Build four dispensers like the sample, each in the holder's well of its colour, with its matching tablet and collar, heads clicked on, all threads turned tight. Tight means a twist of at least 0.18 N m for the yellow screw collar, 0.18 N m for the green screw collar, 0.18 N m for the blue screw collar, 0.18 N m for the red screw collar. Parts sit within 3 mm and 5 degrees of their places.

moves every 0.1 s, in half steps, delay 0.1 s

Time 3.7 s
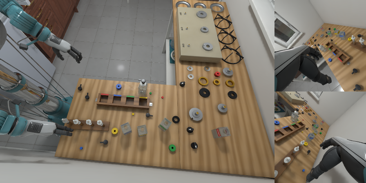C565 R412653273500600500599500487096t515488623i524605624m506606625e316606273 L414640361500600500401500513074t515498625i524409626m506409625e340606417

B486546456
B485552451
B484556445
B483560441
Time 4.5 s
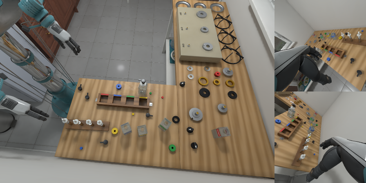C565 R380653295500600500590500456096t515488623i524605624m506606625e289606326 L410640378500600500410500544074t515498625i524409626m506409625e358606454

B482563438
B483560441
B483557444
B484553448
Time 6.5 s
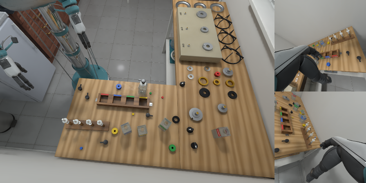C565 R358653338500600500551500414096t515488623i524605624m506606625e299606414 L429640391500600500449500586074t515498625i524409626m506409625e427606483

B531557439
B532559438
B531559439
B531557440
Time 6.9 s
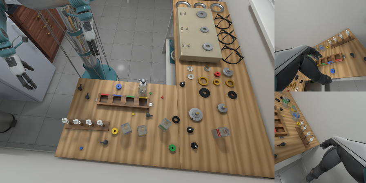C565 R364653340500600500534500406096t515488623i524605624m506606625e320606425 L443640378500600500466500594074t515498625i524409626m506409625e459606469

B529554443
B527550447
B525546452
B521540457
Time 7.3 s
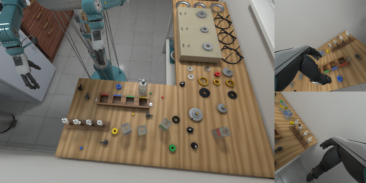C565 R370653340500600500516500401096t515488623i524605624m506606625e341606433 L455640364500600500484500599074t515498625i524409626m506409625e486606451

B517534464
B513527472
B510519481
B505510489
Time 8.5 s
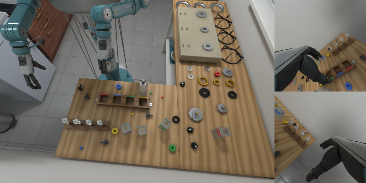C565 R374653340500600500503500400096t515488623i524605624m506606625e358606436 L461640352500600500497500600074t515498625i524409626m506409625e504606434

hold
hold
Re498510500 Le500510498
R500498500e498518498 L500498500e500516496
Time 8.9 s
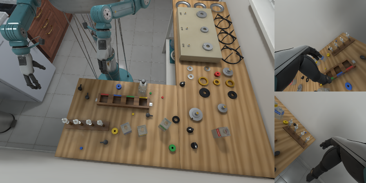C565 R373653340500600500503500400096t515488623i524605624m506606625e358606436 L461640352500600500497500600074t515498625i524409626m506409625e504606434

Re498522498 Le499522494
Re498524496 Le499524492
Re496528496 Le497528490
Re495532495 Le497532488
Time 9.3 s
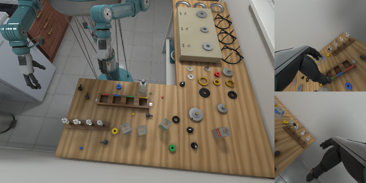C565 R373653340500600500503500400096t515488623i524605624m506606625e358611435 L461640353500600500497500600074t515498625i524409626m506409625e504611433

Re497536492 Le496534486
Re497538492 Le496536484
Re497538490 Le494538483
Re497538488 Le494538481
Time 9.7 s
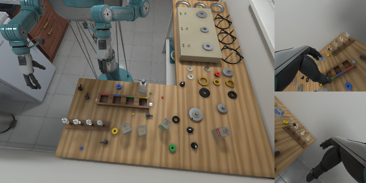C565 R373653340500600500503500400096t515488623i524605624m506606625e357618434 L461640353500600500497500600074t515498625i524409626m506409625e503618430

Re496538486 Le494538481
Re496538486 Le491536479
Re496538484 Le491536479
Re496538484 Le491536477
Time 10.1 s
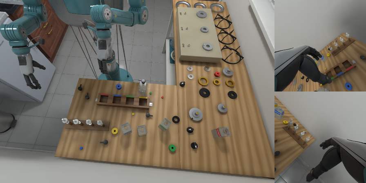C565 R373653340500600500503500400096t515488623i524605624m506606625e356627431 L461640352500600500497500600074t515498625i524409626m506409625e502626426

Re498538482 Le491534475
Re498538480 Le491534475
Re498532482 Le491530477
Re498526484 Le491524479
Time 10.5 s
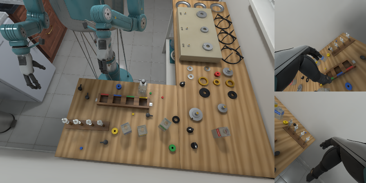C565 R373653341500600500503500400096t515488623i524605624m506606625e355635428 L461640353500600500497500600074t515498625i524409626m506409625e500634421

Re499522488 Le494520483
R500502500e499518490 L500502500e494516487
Re499512492 Le497512490
hold
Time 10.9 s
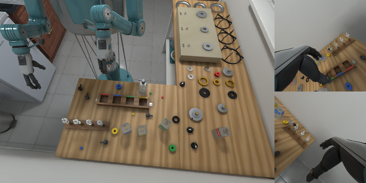C565 R373653340500600500503500400096t515488623i524605624m506606625e355640425 L461640353500600500497500600074t515498625i524409626m506409625e498639417

hold
hold
hold
R488516485500506500500t500502501i500494501m500497500
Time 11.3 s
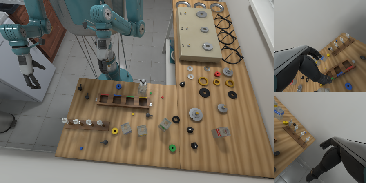C565 R373653340500600500503500400096t515488623i524605624m506606625e355641424 L461640352500600500497500600074t515498625i524409626m506409625e498639417

R474532469500514500500t500508501i500489501m500492500
R460546452500522500500t500512501i500488500m500488500
R451554443500526500500t500512501i500495500m500489500
R446558438500528500500i500497500m500495500
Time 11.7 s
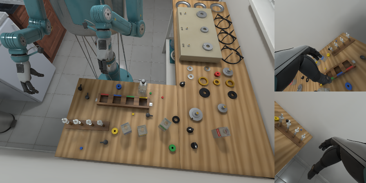C565 R367660333500600500491500400083t515496624i524593625m506596625e356641423 L461640353500600500497500600074t515498625i524409626m506409625e498639417

R446560436498530500500t500499500i500497500
R448560438498530500500t500512501i499488501m500491500
R451556441498528500500t500499499i500500501m500498500e497484458
R458544453498522502500t500496498i500503500e486482463
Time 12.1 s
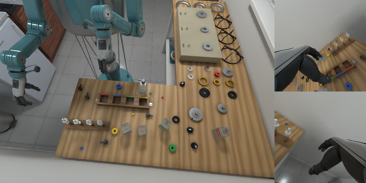C565 R356673319501600501470501405066t515506627i523586626m506589625e358638415 L461640353500600500497500600074t515498625i524409626m506409625e498639417

R468532468498516502500t500493498e491486471
R484516484t500498500m501500500
Rt501519500i500492500m500491499
R500500500t500501500i500501500m500501500
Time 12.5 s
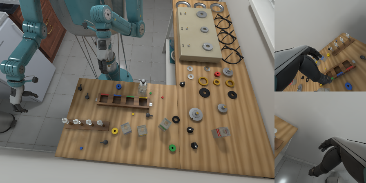C565 R351679313500600500461500408074t515501625i524591626m507590625e356636409 L461640352500600500497500600074t515498625i524409626m506409625e498639417

R500502500500500500500t500504500i500498500m500499500
Rt500492499i500504499m500505500
Rt500495499m500503500 B500501501
Ri500503500 B502506510
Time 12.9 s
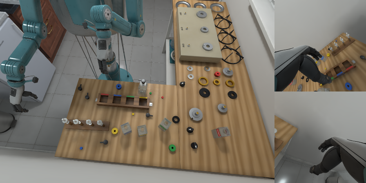C565 R351679313500600500461500408069t515505625i524589625m506590625e356636409 L461640352500600500497500600074t515498625i524409626m506409625e498639417

B505517526
B508529542
B509537554
B510542560
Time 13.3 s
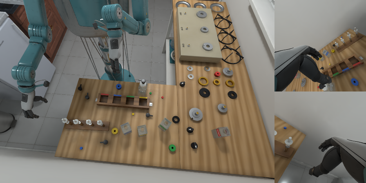C565 R373679304500600500470500405074t515502624i524592626m506591625e367636401 L479640353500600500487500599074t515498625i524409626m506409625e507639420

B510542561
B509537555
B507529544
B505519529
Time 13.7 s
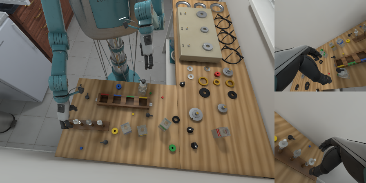C565 R419679293500600500487500401074t515502624i524591626m506591625e396635387 L515640360500600500470500595074t515498625i524409626m506409625e530639431

B503508513
B504506511
B509513523
B516524541
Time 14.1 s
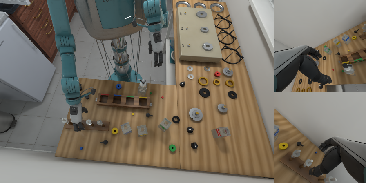C565 R432679290500600500493500400074t515502624i524591626m506591625e406635383 L523640363500600500464500593074t515498625i524409626m506409625e538639436

B520533554
R510498499 B523537561
B523537561
B520533556
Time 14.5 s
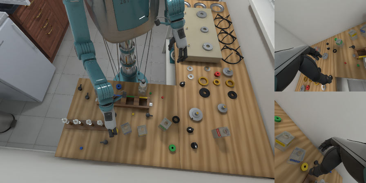C565 R478679284500600500510500401074t515502624i524591626m506591625e432635372 L555640372500600500449500586074t515498625i524409626m506409625e554639444

B516526544
B510516529
B504506512
hold
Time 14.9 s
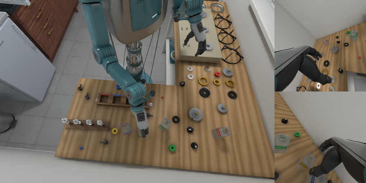C565 R509679285499600500522500402074t515502624i524591626m506591625e457635365 L576640381500600500439500579074t515498625i524409626m506409625e567639454

hold
hold
hold
hold
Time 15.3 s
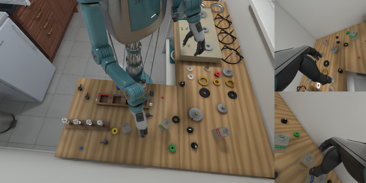C565 R507679284500600500522500402074t515502624i524591626m506591625e457635365 L574640381500600500439500580074t515498625i524409626m506409625e567639454

hold
hold
hold
hold
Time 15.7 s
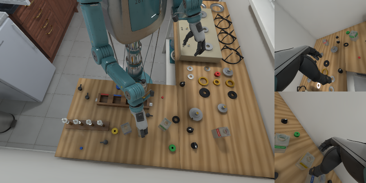C565 R507679284500600500522500402074t515502624i524591626m506591625e457635365 L574640381500600500439500580074t515498625i524409626m506409625e567639454

R502518500
R502534500
R504538502
R504534502
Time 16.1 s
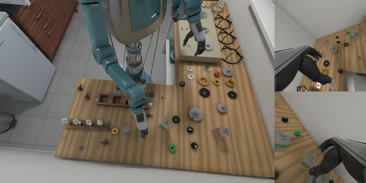C565 R508684284500600500522500402074t515502624i524591626m506591625e457636366 L574640381500600500439500579074t515498625i524409626m506409625e567639454

R502520502
hold
R500500500
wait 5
R503508488
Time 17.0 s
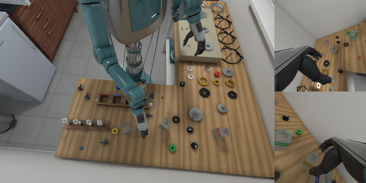C565 R508687285500600500522500402074t515502624i524591626m506591625e458636366 L574640381500600500439500579074t515498625i524409626m506409625e567639454

R506516479
R504526483
R501534494
R500538500
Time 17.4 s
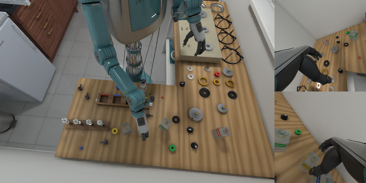C565 R509690281500600500522500402074t515502624i524591626m506591625e460634364 L574640381500600500439500579074t515498625i524409626m506409625e567639454

R500536500t500504500i500498500m500497500e503496494
R500534500t500506500i500496500m500495500e501494492
R498528498t500508500i500493500m500493500
R500518500t500511500i500489500m500489500
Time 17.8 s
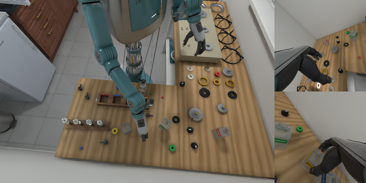C565 R509698281500600500522500402069t515505624i524589626m506589625e462633362 L574640381500600500439500579074t515498625i524409626m506409625e567639454

R500508500t500512500i500489500m500488500
R500502500t500511500i500488500m500488500
Rt500502500i500499500m500499500
Rt501513498i499496499m500496498
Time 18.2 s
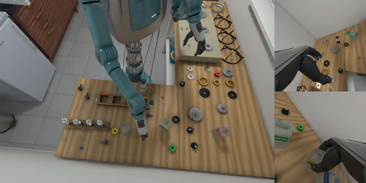C565 R509701281500600500522500402049t515515624i524579626m506578626e462632362 L574640381500600500439500579074t515498625i524409626m506409625e567639454

Rt502524495i499492498m500491497
R500496500t502525495i499489498m499489497
R500478500t501526494i499485498m499485496
R500456504500498500500
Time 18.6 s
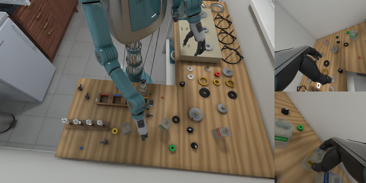C565 R509701281500600500522500402046t516517624i524578625m506578625e462633362 L574640381500600500439500579074t515498625i524409626m506409625e567639454

R500434518500488500500
R500422534500474500500
R502426552500458500500
R504432568500448500500
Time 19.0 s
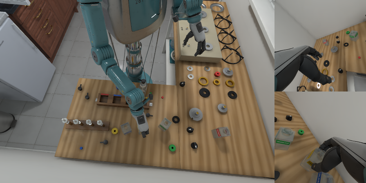C565 R509688285500600500531500405046t515516624i524577625m506577625e455635365 L574640381500600500439500580074t515498625i524409626m506409625e567639454

R505436574502442500500
R503436576502440500500
R503436576502442500500
R505438576502442500500
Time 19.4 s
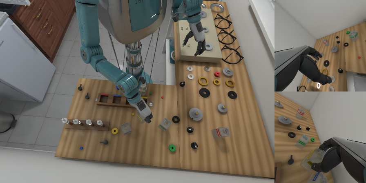C565 R510675298500600499562499421046t515516624i524577625m506577625e440636366 L574640381500600500439500580074t515498625i524409626m506409625e567639454

R504438572500442500500
R504442568500446500500
R503454556502458500500
R502466538502470500500
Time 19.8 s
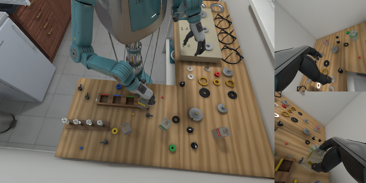C565 R510660316500600499591499458046t515516624i524577625m506577625e431632363 L574640381500600500439500579074t515498625i524409626m506409625e567639454

R500482520502484500500
hold
hold
hold
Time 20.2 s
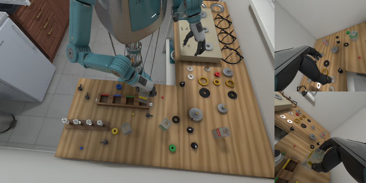C565 R511655321500600499596500471046t515516624i524577625m506577625e429630362 L574640381500600500439500579074t515498625i524409626m506409625e567639454

B497497505
B488489519
B477479536
B470471549
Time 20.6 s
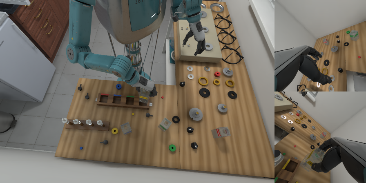C565 R512656322500600500596500474046t515516624i524577625m506577625e428630361 L574640383500600500437500578074t515498625i524409626m506409625e564639457

B467469553
B470472549
B479480536
B490490517
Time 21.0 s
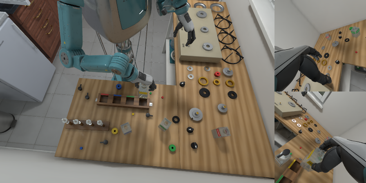C565 R510655329501600500599499489046t515516624i524577625m506577625e423630354 L562640399500600500426500567074t515498625i524409626m506409625e543639470

hold
hold
hold
hold
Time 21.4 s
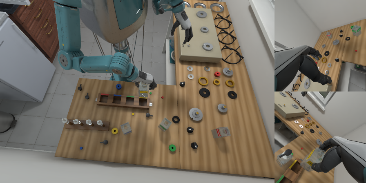C565 R511655330500600500600500492046t515516624i524577625m506577625e422630352 L561640401500600500424500565074t515498625i524409626m506409625e538639472

hold
hold
R502500500
hold
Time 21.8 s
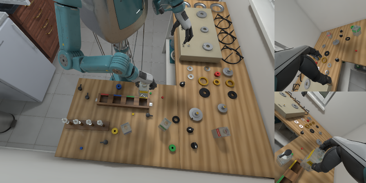C565 R511655330500600500600500492046t515516624i524577625m506577625e422630352 L561640401500600500424500565074t515498625i524409626m506409625e539639472

hold
R500520502
R500546502
R500568504500498500500
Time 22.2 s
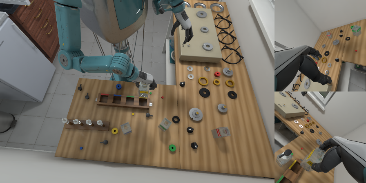C565 R511657330500600500600500491046t515516624i524577625m506577625e422630353 L561640401500600500424500565074t515498625i524409626m506409625e538639472

R500582504
R500588504
R500586504
R500568502500498500500
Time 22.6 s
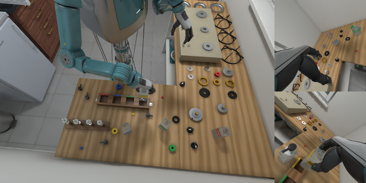C565 R511674331500600500600500492046t515516624i524577625m506577625e421633358 L561640401500600500424500565074t515498625i524409626m506409625e538639472

R500546502
R500522502
R500508502
hold
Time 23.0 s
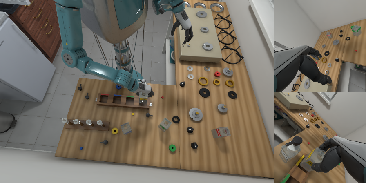C565 R511685331500600500600500493046t515516624i524577625m506577625e422635360 L561640401500600500424500565074t515498625i524409626m506409625e538639472

hold
hold
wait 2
R496506502491500495500
R493514505482500488500
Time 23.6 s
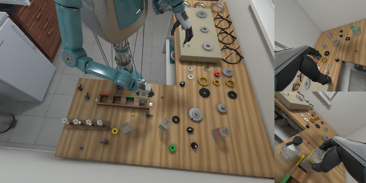C565 R511685331501600499600499493046t515516624i524577625m506577625e422635361 L561640401500600500424500565074t515498625i524409626m506409625e538639472

R493518507480502486500
R493518507482502488500
R495516505489500491500
R496512504
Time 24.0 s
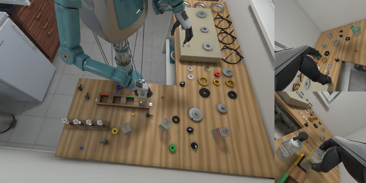C565 R510689332510599486599489493046t515516624i524577625m506577625e416637367 L561640401500600500424500565074t515498625i524409626m506409625e538639472

R495508507
R493506511
R493506509
R495506507
